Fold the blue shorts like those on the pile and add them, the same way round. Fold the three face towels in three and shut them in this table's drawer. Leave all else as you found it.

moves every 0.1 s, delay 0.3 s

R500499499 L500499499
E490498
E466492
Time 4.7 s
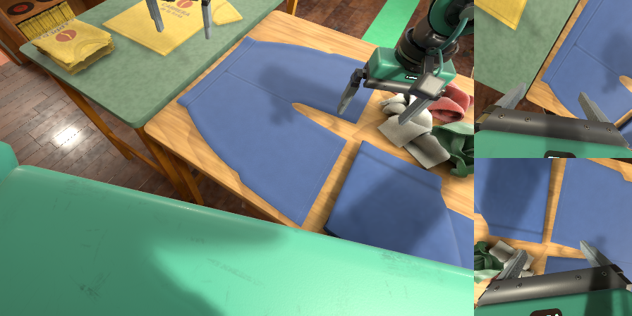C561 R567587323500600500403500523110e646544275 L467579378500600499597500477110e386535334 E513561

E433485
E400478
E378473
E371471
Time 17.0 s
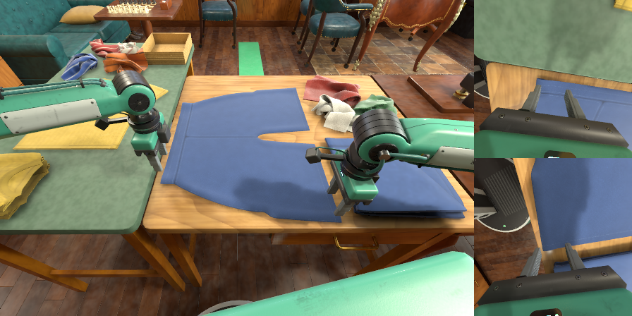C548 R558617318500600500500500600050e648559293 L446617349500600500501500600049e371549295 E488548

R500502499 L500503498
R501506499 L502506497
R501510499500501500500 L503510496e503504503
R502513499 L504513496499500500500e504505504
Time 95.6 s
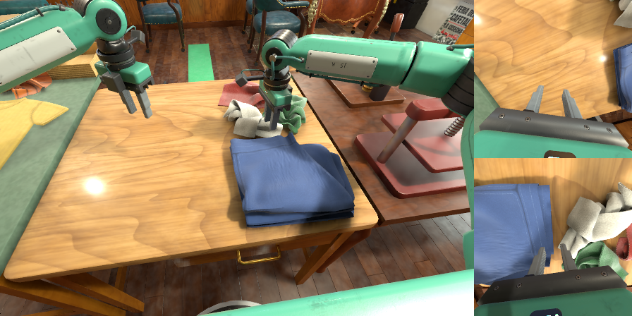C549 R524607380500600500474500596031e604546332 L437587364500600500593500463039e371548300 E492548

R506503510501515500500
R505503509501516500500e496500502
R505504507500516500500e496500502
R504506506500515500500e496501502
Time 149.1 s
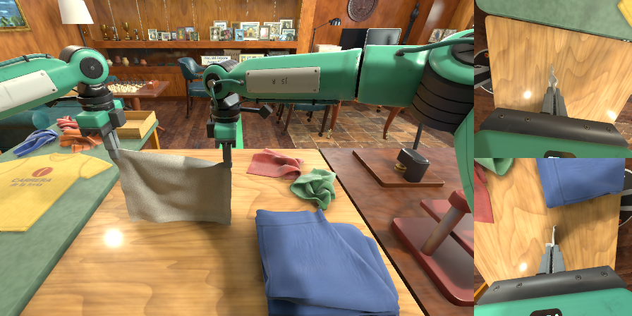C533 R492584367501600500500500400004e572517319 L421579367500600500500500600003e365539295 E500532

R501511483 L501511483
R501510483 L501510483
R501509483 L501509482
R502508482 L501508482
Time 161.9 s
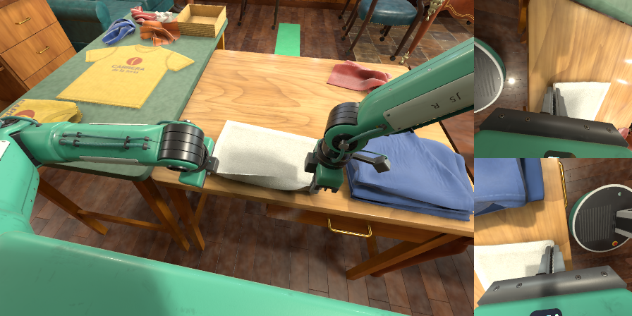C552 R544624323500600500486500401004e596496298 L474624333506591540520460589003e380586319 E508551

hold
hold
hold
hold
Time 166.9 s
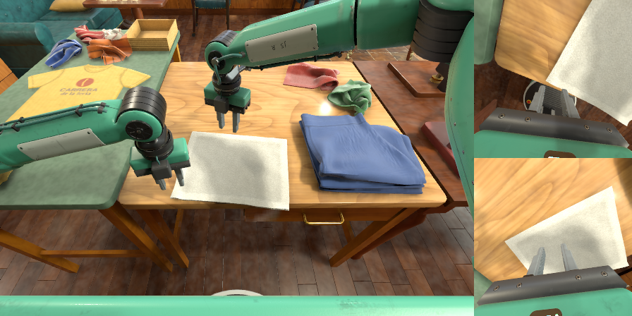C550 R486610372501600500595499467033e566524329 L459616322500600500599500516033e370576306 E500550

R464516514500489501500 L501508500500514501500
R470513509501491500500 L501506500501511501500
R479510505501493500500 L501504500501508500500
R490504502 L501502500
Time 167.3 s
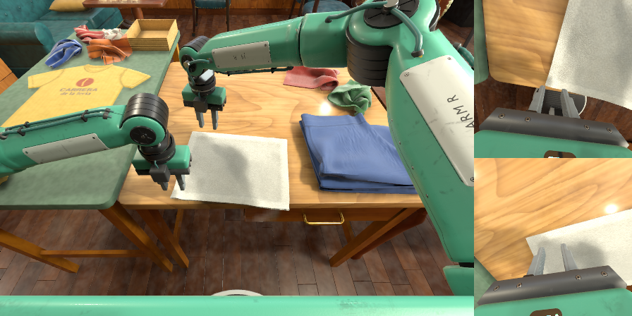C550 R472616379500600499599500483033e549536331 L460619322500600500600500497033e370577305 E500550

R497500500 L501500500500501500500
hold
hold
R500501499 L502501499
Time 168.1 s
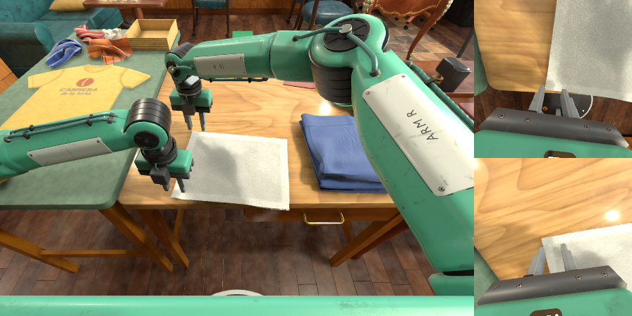C550 R466620380500600500599500489033e541541331 L460621323500600500599500489033e371578305 E500550

R501509499 L502509499
R500507499 L501507499
R501505499 L501505499e498500499
R501502499
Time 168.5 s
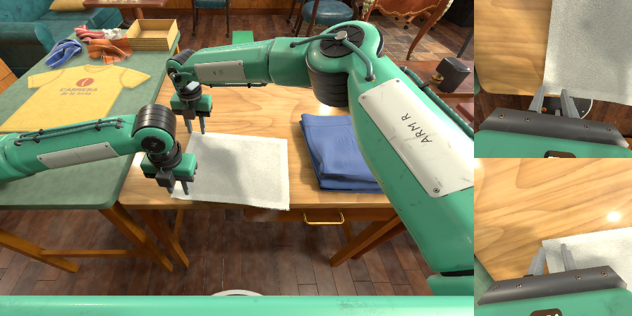C550 R465625380499600501599501490033e541543331 L462626323500600500599500490033e372580306 E500550

hold
hold
hold
R501500499 L501500499
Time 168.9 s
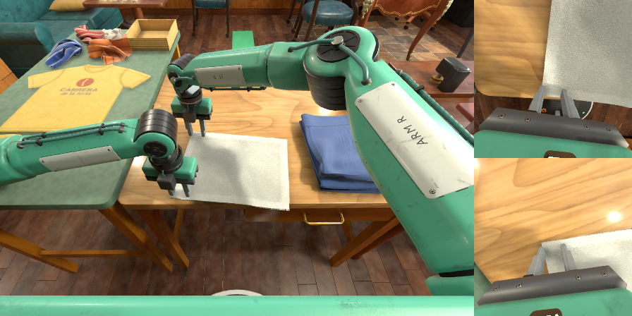C550 R465626380499600501599501490033e541544331 L462627323500600500599500490033e372580306 E500550

R501501499 L501501499
R501502499 L501502499
R501502499 L500502499
R501502499500500500497 L500502499
L501502499500500500497
R501501499 L501502500500500500509
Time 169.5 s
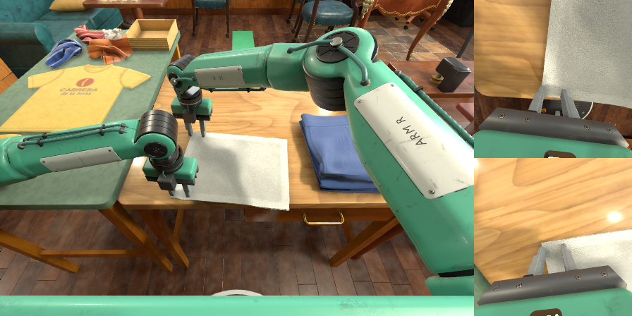C550 R465627380499600501599501490033e541545331 L462628323500600500599500490033e372581305 E500550

R501502499 L501502500
hold
hold
R502502499500500500493 L501502499500500500490
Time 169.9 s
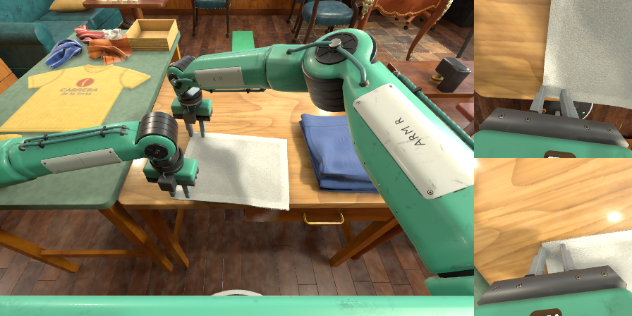C550 R465627381500600501599500490030e540545331 L462629323500600500599500489032e372581305 E500550

R503502499 L502502499500500500490
R504502499500500500490 L503502499500500500494
R504502499 L504502499
R505502499500500500491 L505501499499500500492
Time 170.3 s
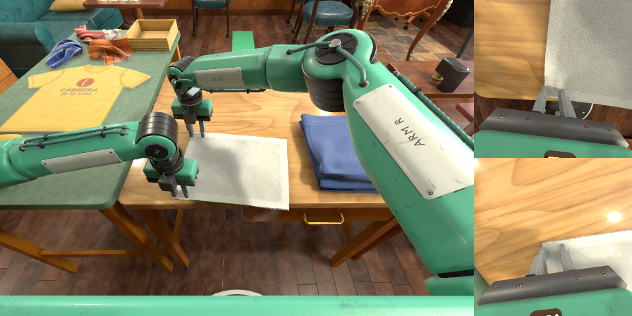C550 R465627381500600501599500490023e541545331 L462629323500600500599500489022e372582306 E500550

R505502498500500500491 L505502499
R505502499500500500496 L504502499500500500495
R505502499 L504502498
R505502499500500500495 L504502498
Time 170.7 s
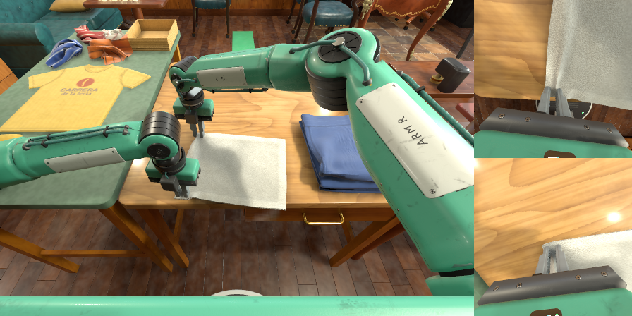C550 R467627381500600501599500490010e542545332 L463629323500600500599500489008e373582307 E500550

R505502499500500500495 L504501498
R504502499 L504502499
hold
hold
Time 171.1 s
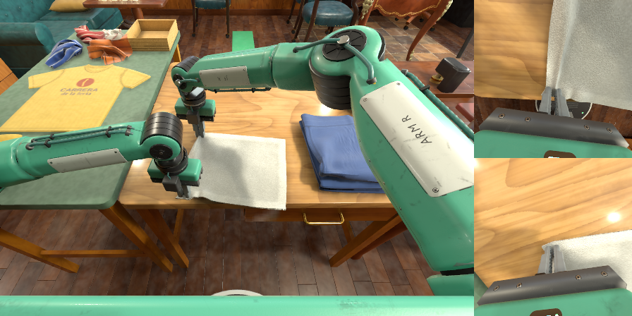C550 R468627380499600501599501490005e544544332 L464629323500600500599500489008e374582307 E500550

hold
L501501498
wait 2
R502500499 L502499499
R503497499 L502496499
R504494499500501499490 L503493498
R505490499 L504490498500500501500
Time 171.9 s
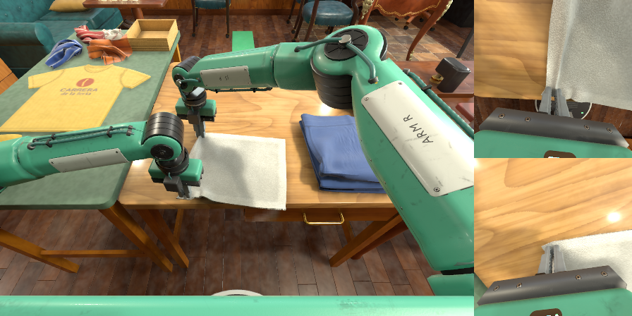C550 R468627380500600501600501490005e544544332 L465628323500600500599500489008e374582307 E500550

R505488499 L505488498
R506488499499500500500 L506488498
R506489498 L506489499
R507489499 L507490499
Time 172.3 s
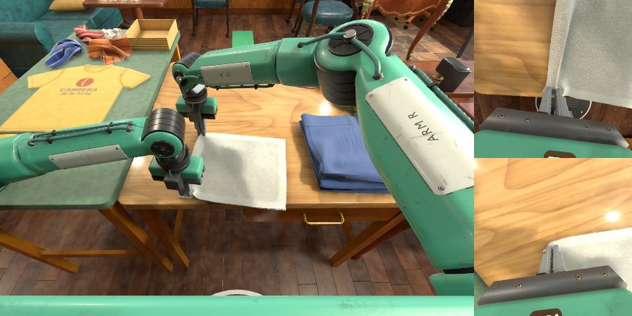C550 R470624380500600500599500489003e545542332 L466625323500600500599500489008e376581309 E500550

R508490499 L508490498
R508491498 L508491498
R507492498 L507493498
R505494499 L505495498
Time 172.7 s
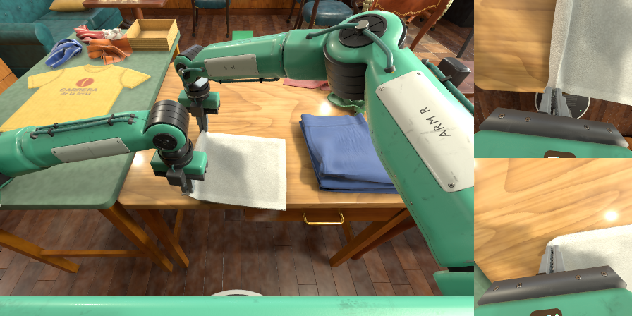C550 R472620380500600499599500489003e548539332 L469621322500600500599500489008e378579312 E500550

R503497499 L503497499
hold
L501499499
hold
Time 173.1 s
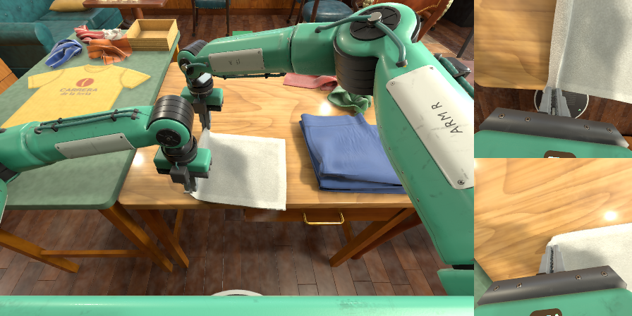C550 R474618379500600499599500489003e550537332 L471619322500600500599500489008e380578313 E500550

R502499499
R504497499 L503497498
R507494498 L507495498
R510492498 L511493498
R513491498501500500500 L513492497
R515492497 L515492497e510489510
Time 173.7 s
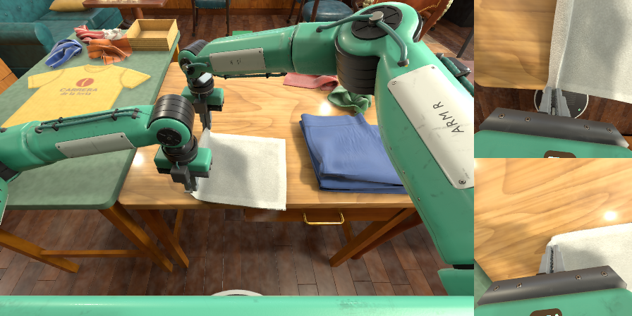C550 R476617379500600499599500489003e552536331 L472618322500600500599500489008e382578314 E500550

R516493497 L515493497e511481511
R517495498 L516495497e513485511
R517497497 L516497497
R517500497 L517500497499500499500
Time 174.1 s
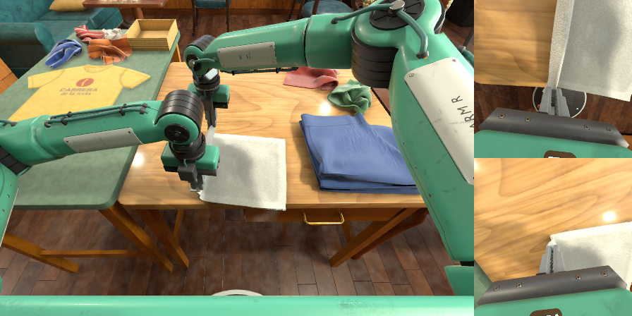C550 R480614379500600500599500490003e558533331 L477615321500600500599500489008e387574319 E500550

R516502497 L517502497
R516504498 L516504497500500500500
R515505498 L516505497
R515506497 L515507498
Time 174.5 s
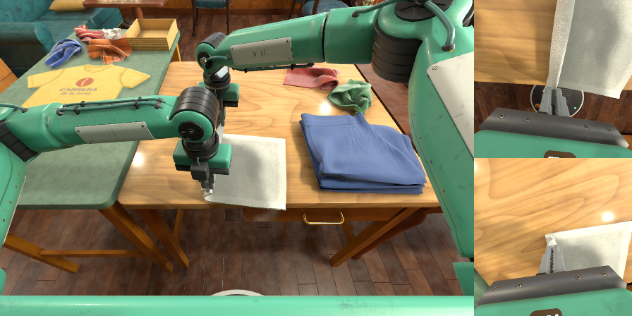C550 R488614378500600500599500490003e564531331 L484615321500600499599500489008e393572322 E500550

R515507497 L514508498
R514509498 L513509497
R512510498 L512509497
R511511498 L511511498
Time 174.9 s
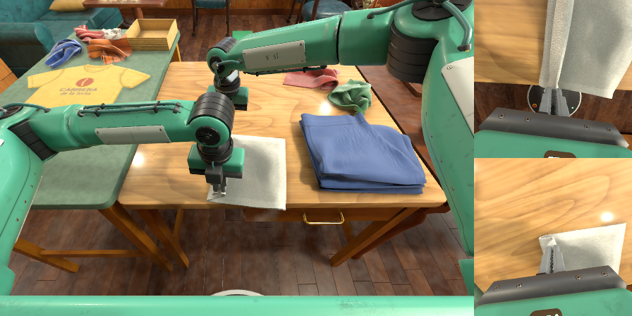C550 R494616377500600500599500489003e570532331 L490618320500600499599500489008e399574325 E500550

R510511498 L510512498
R508509498 L507510498
R505507498 L505507499
hold
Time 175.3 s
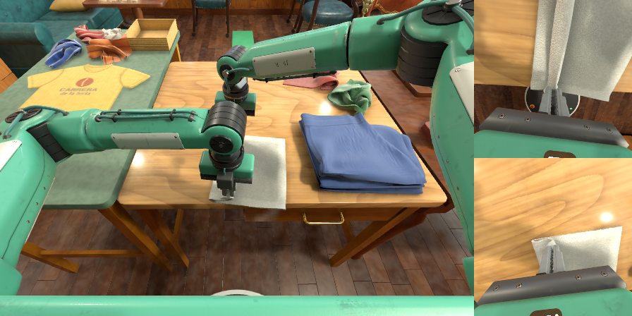C550 R498621377500600500599500489003e574534331 L495622319500600499599500489008e404578326 E500550

R501501499 L501501499
hold
hold
hold
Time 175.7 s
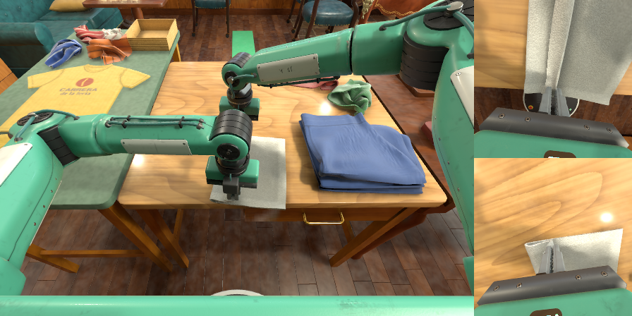C550 R500623377500600500599500489003e575534331 L496625319500600500599500489008e405579326 E500550

hold
hold
L499500499
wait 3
R500499499 L499499499
R499498499 L497497499
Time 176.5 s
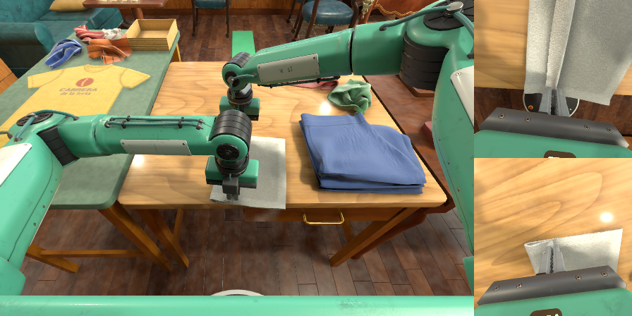C550 R500623377500600500599500489003e575535331 L496625319500600500599500489008e405579326 E500550

R498497500 L494496500
R497497500 L492496500
R497498499 L491498500
R498500499 L491500500
R498501500 L492501500
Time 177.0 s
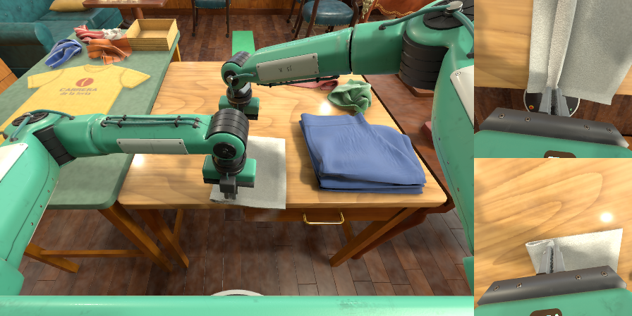C550 R499623377500600500599500489003e574534331 L493624320500600500599500489008e402578325 E500550

L495501500
R500500499
L499500499
hold
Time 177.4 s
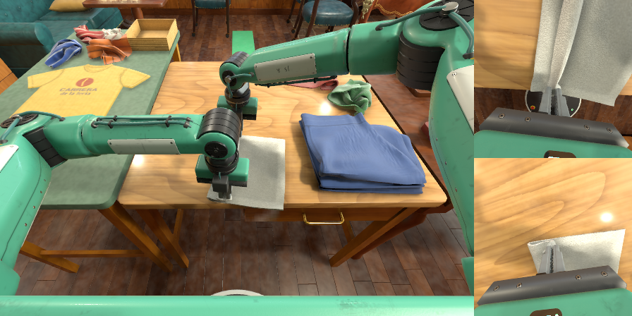C550 R499623377500600500599500489003e573535331 L491624320500600500599500489008e399578324 E500550

hold
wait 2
R503499499500500500515 L504499499501500500510
R506499499500500501524 L507500498501500500519
R511500498e508499499 L511500498
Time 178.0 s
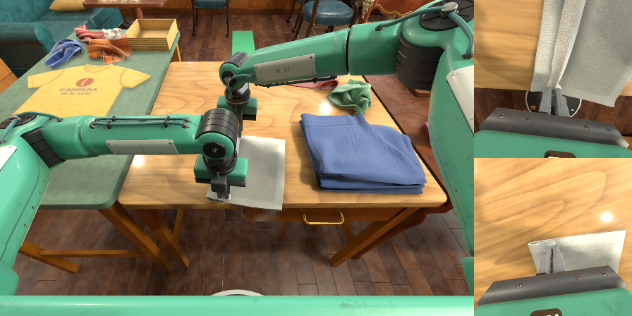C550 R499623377500600500599500489003e573535331 L490624320500600500599500489008e399578324 E500550

R514501498e508498499 L513501498
R514501498 L515501498
R514501497 L515501497
R515500497 L514501497
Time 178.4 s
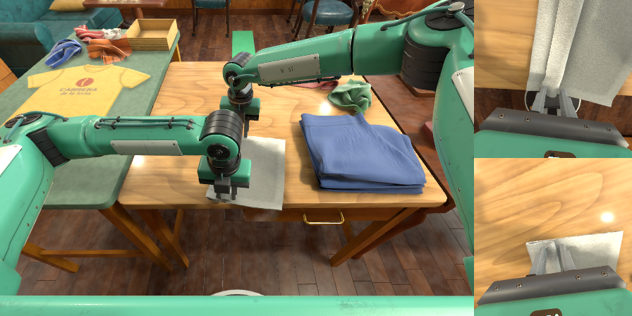C550 R503624376499600500599501489027e577534330 L494625320500600500599500489027e403579325 E500550

R515499497 L514500498
R515499497 L515499497
R514498497500500500503 L514498497500500500503
R512494498 L512494498
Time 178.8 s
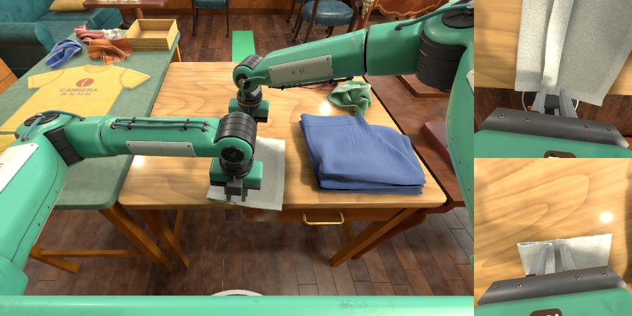C550 R508624376499600500599501489027e582533329 L500626319500600500599500490027e409580327 E500550

R510490498 L510490498500500500503
R507487498 L508487498
R506486499 L505487499
R504488499 L503488499
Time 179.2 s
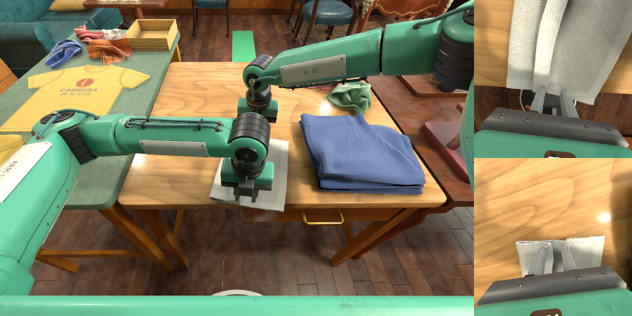C550 R514622375499600500599501489030e587532328 L506623318500600500599500489032e415579329 E500550

R502491499499500499503 L502491499
R500495499499500499503 L501495499
R499498499500500500500
hold
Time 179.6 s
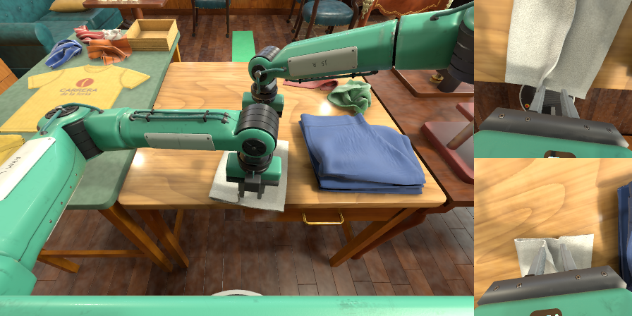C550 R516618375499600500599501489030e589529326 L508619318500600500599500489032e417577330 E500550

hold
hold
hold
hold
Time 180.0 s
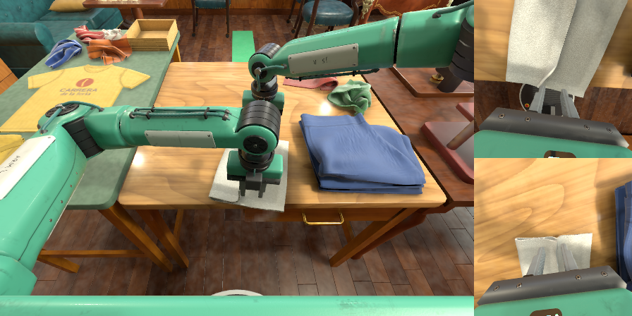C550 R516617375500600500599500489033e589529326 L508619318500600500599500489032e418577330 E500550

hold
R499499499
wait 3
L499496500
L498493501500501500500
R501498499 L494492502500503500500
R502497499 L490493504500503500500
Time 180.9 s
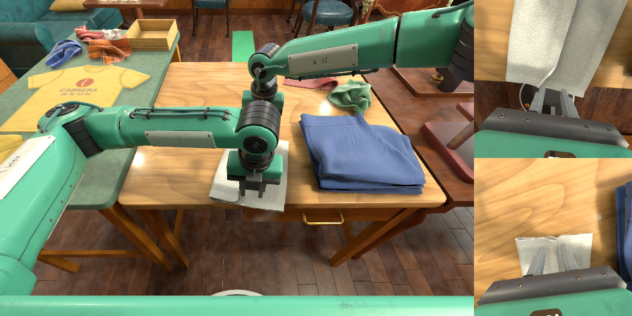C550 R516617375500600500599500489033e589529326 L508618318500600500599500489032e417576330 E500550

R503497499 L487496504500502500500
R503498498501501499500 L485501502500502500500
R505498498501502499500 L487506501
R507499497500502500500 L491510501e490501497
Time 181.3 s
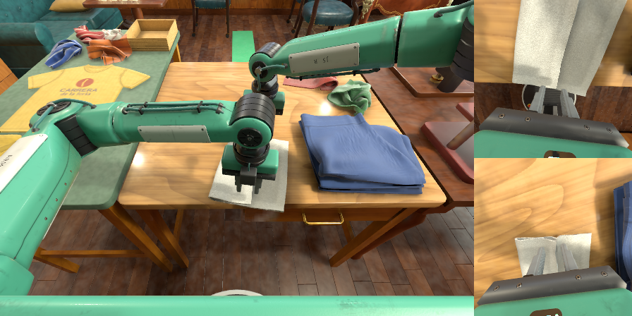C550 R517617375500600500599500489033e589529326 L503616320500600500599500486032e413575329 E500550

R508499497 L496513501e494505497
R508500497500501500500 L500514500e498507498
R508500496500501500500 L503513499e502508499
R509500495500501500500 L506510499
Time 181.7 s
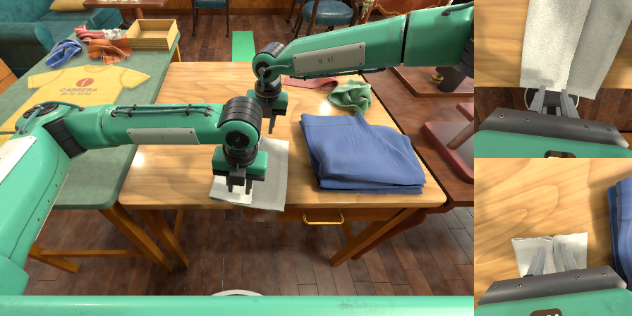C550 R519617374500600500599500487033e592528325 L500620321500600500599500485032e409576328 E500550

R509499496500501500500 L511505498
R508501496500501500500 L515502497
R507501496500501500500 L516501497
R507500496500501500500 L516500497
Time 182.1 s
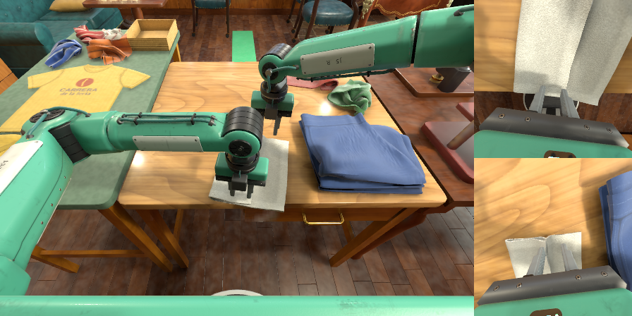C550 R523617373500600500599500485033e595528324 L504624320500600500599500485032e411579328 E500550

R507500496500501500500 L515499497
R507501496500501500500 L516499497
R507501495500501500500 L516499498
R507501496500502500503 L516499498500501500503
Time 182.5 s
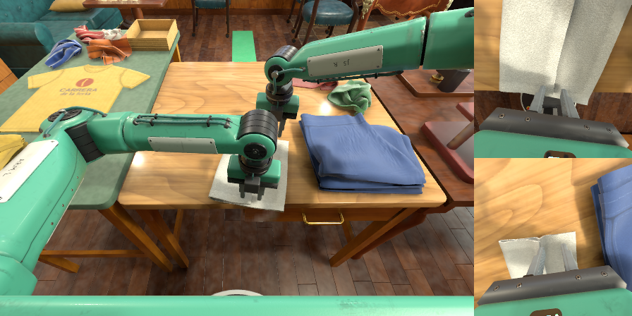C550 R526618372500600500599500484033e598528323 L510625320500600500599500485032e419579330 E500550

R507501496 L515496499
R506501496 L514494499501501500500
R506501497 L513492499
R505501497500501500500 L512491499
